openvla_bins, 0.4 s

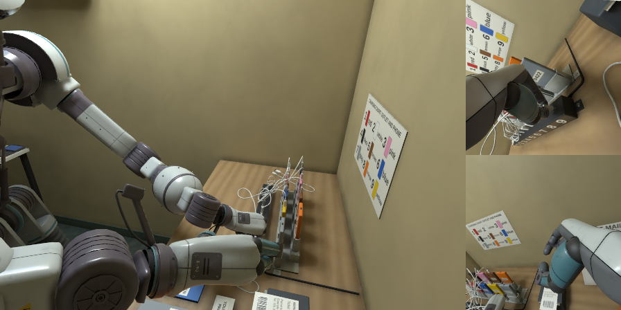R 29 162 478, 35 20 92, 93 0 -36, 9, tips 24 37 133, 26 79 135, 9 55 93. L 78 275 910, 22 54 81, -97 16 16, 0, tips 20 -45 153, 25 -67 156, 9 -56 79. Base. Camera 718, 2 -90 -44

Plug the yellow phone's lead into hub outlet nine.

128 128 128 128 128 128 19 128 128 128 128 128 128 128 128 128 128 128 128 128 128 128 0 128 128 128 128 128 128 128 128 128 128 128 128
